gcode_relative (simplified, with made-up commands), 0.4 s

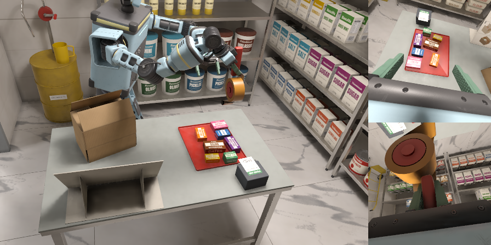R 652 -392 517, 61 24 -76, -41 91 -4, 22. L 518 -100 332, 32 -69 -65, -91 -42 -1, 110. Base. Camera 573 -1592 1124, -9 78 -61, 98 16 6

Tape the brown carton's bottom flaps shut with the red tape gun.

T1 G91 G1 X0.0 Y0.0 Z0.0 A0.0 B0.0 C0.0 S0.0
M100 (base) -0.5 0.5 -0.5
